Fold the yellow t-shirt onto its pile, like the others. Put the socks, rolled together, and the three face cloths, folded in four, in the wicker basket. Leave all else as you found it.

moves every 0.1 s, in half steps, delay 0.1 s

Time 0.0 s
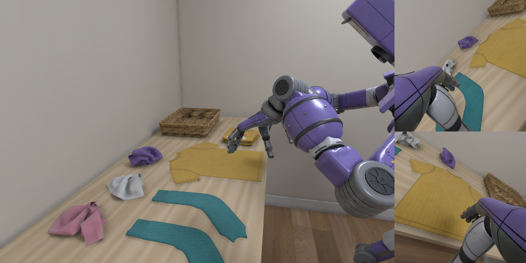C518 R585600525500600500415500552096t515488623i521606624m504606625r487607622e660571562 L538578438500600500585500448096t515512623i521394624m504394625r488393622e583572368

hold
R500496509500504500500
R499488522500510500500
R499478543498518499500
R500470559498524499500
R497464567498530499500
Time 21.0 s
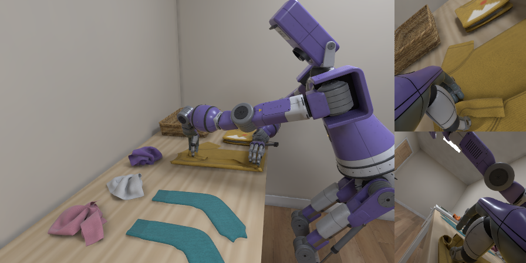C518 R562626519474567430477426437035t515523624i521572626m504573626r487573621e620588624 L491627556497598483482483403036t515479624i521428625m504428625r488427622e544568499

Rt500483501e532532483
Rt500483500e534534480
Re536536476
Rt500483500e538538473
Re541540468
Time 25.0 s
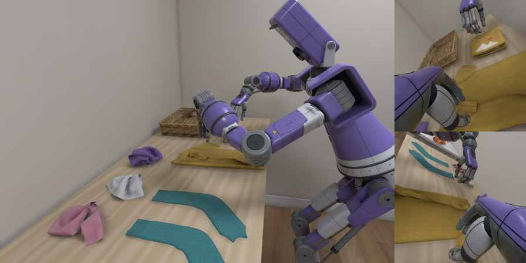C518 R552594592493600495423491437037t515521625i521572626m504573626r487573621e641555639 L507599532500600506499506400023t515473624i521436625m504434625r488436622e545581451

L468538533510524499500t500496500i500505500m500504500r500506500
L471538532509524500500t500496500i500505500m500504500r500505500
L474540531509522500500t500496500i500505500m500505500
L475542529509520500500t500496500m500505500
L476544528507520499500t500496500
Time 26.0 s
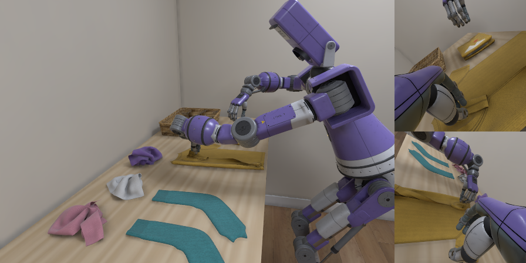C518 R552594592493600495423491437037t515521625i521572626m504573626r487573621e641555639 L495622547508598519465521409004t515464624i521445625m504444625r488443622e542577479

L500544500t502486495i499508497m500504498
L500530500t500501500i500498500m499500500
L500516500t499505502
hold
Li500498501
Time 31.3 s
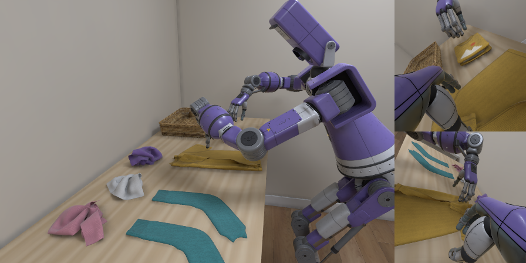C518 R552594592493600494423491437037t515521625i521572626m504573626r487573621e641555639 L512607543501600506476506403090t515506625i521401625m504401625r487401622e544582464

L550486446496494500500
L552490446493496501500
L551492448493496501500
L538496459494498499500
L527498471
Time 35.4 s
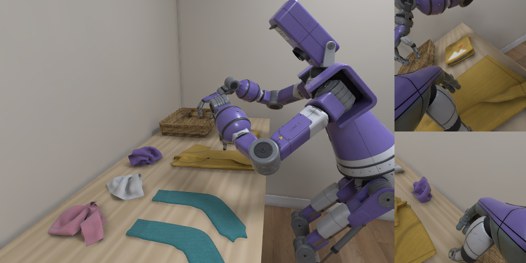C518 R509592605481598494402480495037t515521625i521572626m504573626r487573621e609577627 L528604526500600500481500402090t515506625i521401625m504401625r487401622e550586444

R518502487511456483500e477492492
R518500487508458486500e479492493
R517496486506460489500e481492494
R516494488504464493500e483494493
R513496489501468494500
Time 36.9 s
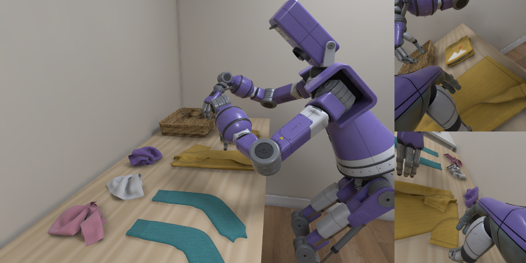C518 R518591599500600500423500437037t515521625i521572626m504573626r487573621e601573623 L529604526500600501481501402083t515503625i521405626m504405625r487404622e551586443

L535508478514500496500t500491499i500511500m500512500r500511500
L538510477515500497500t500491499i500505500m500505500r500510500
L539510478515500497500t500491500i500504500m500505500r500504500
L540514481515500497500t500496500i500504500m500504500r500504500
L539516483515500497500t500497500i500502500m500501500
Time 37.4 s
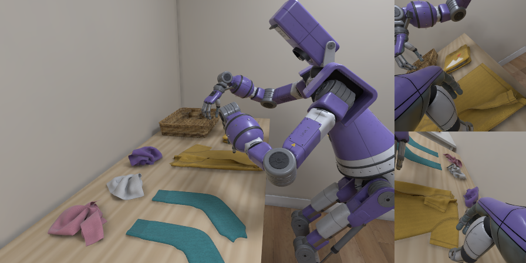C518 R518591599500600500423500437037t515521625i521572626m504573626r487573621e601574623 L538606521502599514482514403054t515487624i521417626m504418625r488418622e560590432

L538520484515500497500t501486498i500509499m500504499
L537522486515500497500t500498500i500502500m500501500
L536524488515500497500t500502500
L536528492516502495500
L531532497516502495500i500498500
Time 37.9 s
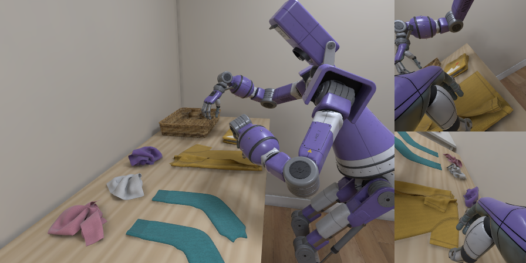C518 R518591599500600500423500437037t515521625i521572626m504573626r487573621e601574623 L548611518504596527482528406047t515484624i521422625m504421625r488420622e572593422

L529536502514500496500i500499500
L524540506513500498500
L521538512510500499500
L519532520508500498500
L521526528505500498500
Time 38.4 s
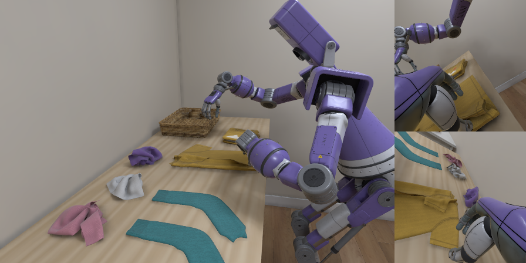C518 R518591599500600500423500437037t515521625i521572626m504573626r487573621e601574623 L555621520507592538483539409049t515485624i521421625m504421625r488420622e582597418

L517516536
L512508541
L510504544
L513502543
L513500543
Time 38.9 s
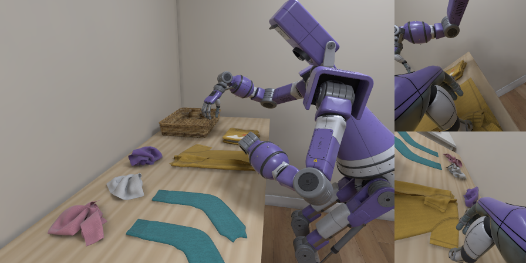C518 R518591599500600500423500437037t515521625i521572626m504573626r487573621e601573623 L559624530508591540483541410049t515485624i521421625m504421625r488420622e583603425

L513498543
L513500543
L511500542
L511498542497500501500
L512494545492500502500
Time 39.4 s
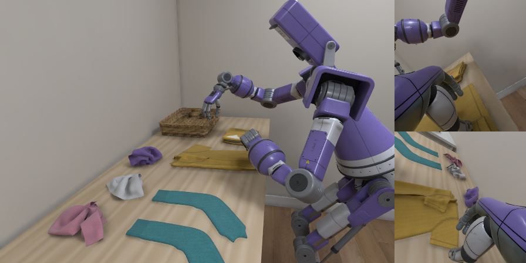C518 R518591599500600500423500437037t515521625i521572626m504573626r487573621e601573623 L562624541508592539483540410049t515485624i521421625m504421625r488420622e581608435

L512492545487500502500
L512490545485498503500
L512488545484498505500
L512488545482496504500
L511488547478496502500
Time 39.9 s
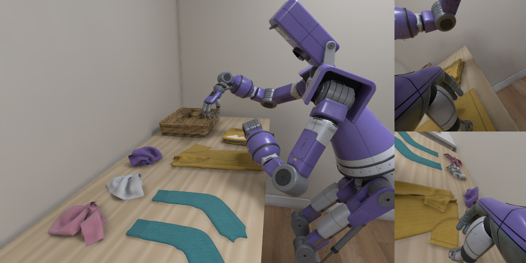C518 R518591599500600500423500437037t515521625i521572626m504573626r487573621e601573623 L565622553505596528483528406049t515485624i521421625m504421625r488420622e574610450

L509486546476494503500
L509484546475494504500
L507484545474492506500
L506488535477492504500
L504490525483494502500
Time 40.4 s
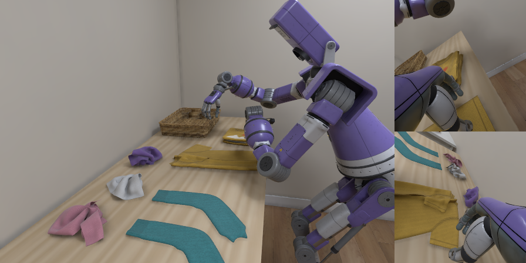C518 R518591599500600500423500437037t515521625i521572626m504573626r487573621e601573623 L567619564501600506488506401049t515485624i521421625m504421625r488420622e566608471

L504494514490498501500
hold
hold
hold
Le488492493
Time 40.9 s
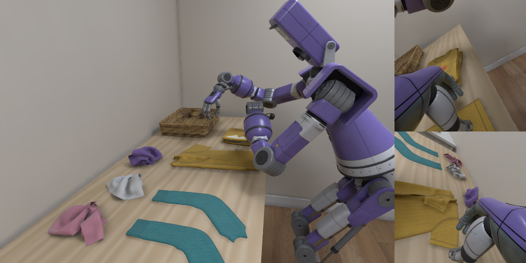C518 R518591599500600500423500437037t515521625i521572626m504573626r487573621e601573623 L568618566500600499490499401049t515485624i521421626m504421625r488420622e564606478

Le464472483
Le444454476
Le442444477
Le445440479
Le448436483
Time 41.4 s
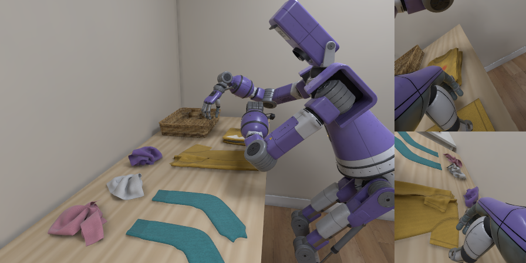C518 R518591599500600500423500437037t515521625i521572626m504573626r487573621e601574623 L568618566500600499490499401049t515485624i521421625m504421625r488420622e555598475

Le453438486
Le470456493
hold
L500500500
hold
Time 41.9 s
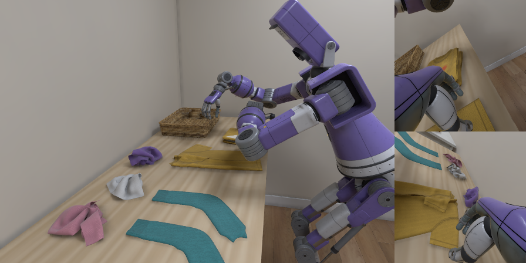C518 R518591599500600500423500437037t515521625i521572626m504573626r487573621e601574623 L568618566500600500490500401049t515485624i521421626m504421625r488420622e545585472

hold
R494510499500498500500t500504500i500496500m500496500r500498500 L501502503t500497500i500503500m500503500r500503500
R489520499500494500500t500507500i500494500m500494500r500495500 L501504503t500492500i500509500m500508500r500509500
R483532498500490500500i500494500m500494500 L502508505t500488500i500512500m500512500r500513500
R478540495500488500500t500506498i500497499m500498499r500494500 L503508506t500489500i500511500m500511500r500508499
R477546496500488500500t501515496i500492498m500495498 L502510508t500496499i500503499m500501499r500505499
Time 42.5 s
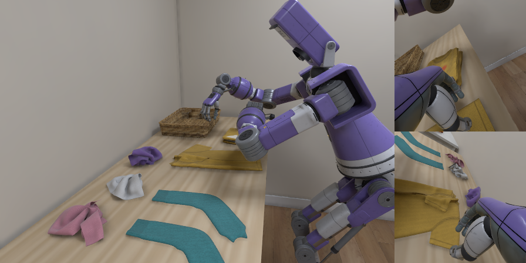C518 R516595599500600500425500434026t515526625i521567626m504567626r487569621e599575622 L568618566500600500490500401035t515478624i521429626m504428625r488429622e546586472

R477546496500488500500t500505498i500497499m500498499 L502510508t501484496i500510497m500504498r500503500
R477546496500488500500t500509498i500494499m500496499 L503510506t500499500i500501500m500502500
R475544495500488500500t501511496i500493498m500496499 L502510505t500501501i500500501
R475544495502488501500t501509497i500494498m500497499 L502510505500502500500t500495499i500503500m500501500
R475544495502488501500t499489503i500506502m500503501 L502510508t500502501i500499500m500500501
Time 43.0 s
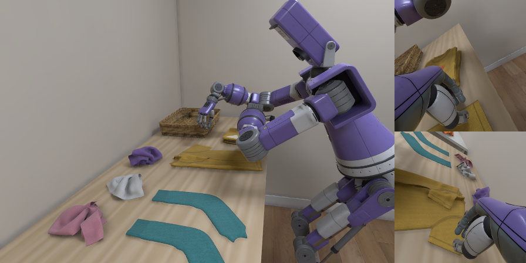C518 R509607598500600499433500426006t516540621i521559624m504562624r487565621e594577617 L568621568500600500490500401019t515469623i521436625m504435625r488435622e547587474

R475546495502488501500m500504502 L504508509t500494499i500504499m500502500
R475544495500488500500 L502508508t499505502i500497501m500500501
R477544496500488500500 L501510507
R477544496500488500500 L502510505m500499500
R479536497502490501500 L502508505t500502500
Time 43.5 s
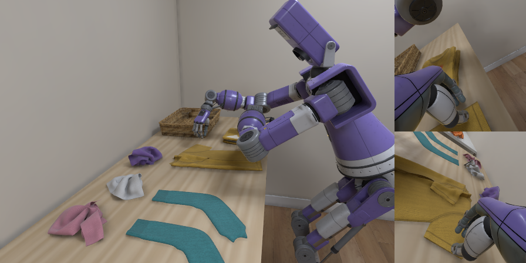C518 R503619597500600499442500419020t515529624i521564626m504565625r487565621e586577609 L569623570500600500489500401018t515469624i521436625m504436625r488435622e548588475

R485524499502494501500 L503506504
R493514501
hold
R500500500
hold
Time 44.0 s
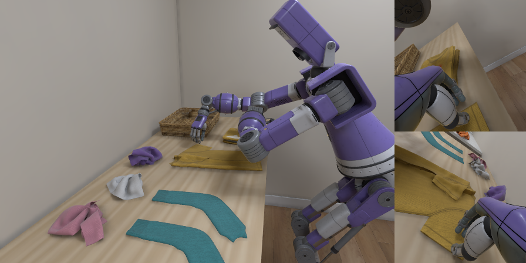C518 R500625596500600500446500416021t515529624i521565626m504565625r487565621e581576605 L570625571500600500489500401020t515471624i521436626m504435625r488435622e548589476

hold
R500504500 L499504502
R502508501 L499508502
R501514503 L502514501
R501518503 L502518501
R500520500 L499520502
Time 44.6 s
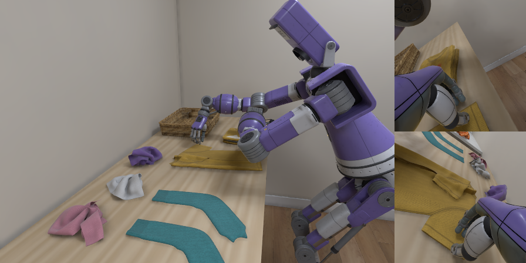C518 R500626597500600500446500416021t515529624i521565626m504565625r487565621e581576604 L570626571500600500489500401020t515471624i521436626m504435625r488435622e549589476

R502518501 L499518502
R501516503 L501516503
R499510502 L501512503
R500506500
hold
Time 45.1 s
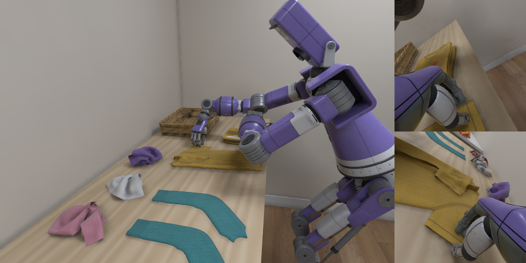C518 R500630597500600500446500416021t515529624i521565626m504565625r487565621e581577603 L570630572500600500489500401021t515472624i521436626m504435625r488435622e550591476

hold
R499502497t500503500i500497500m500497500r500498500 L499504497t500497500i500503500m500503500r500503500
R497502496t500505500i500495500m500495500r500496500 L499504493t500495500i500505500m500505500r500506500
R497502494i500495500m500495500r500496500 L499504493i500506500m500505500
R496502495t500504500i500494500m500495500r500496500 L499504493t500496500i500506500m500505500r500506500
R496502495t500504500i500494500m500495500r500496500 L498504495t501496500i500506500m500505500r500506500
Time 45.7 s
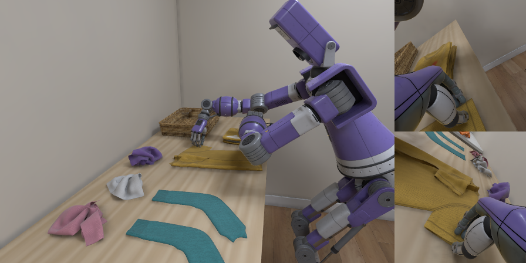C518 R500630596500600500446500416012t515533624i521560626m504560625r487562621e581577603 L570630571500600500489500401013t514468624i521440626m504439625r488440622e550591475

R496502495t500504500i500494500m500495500r500495500 L498504495t501496500i500506500m500505500r500506500
Rt500504500i500494500m500495500r500495500 L498504495t501496500i500506500m500505500r500506500
Rt500504500i500494499m500495500r500495500 Lt500496500i500507499m500505500r500506499
Rt500505500i500493499m500495500r500495500 Lt500496500i500507498m500505500r500506499
Rt500505500m500495500r500495500 Lt500495500m500506500
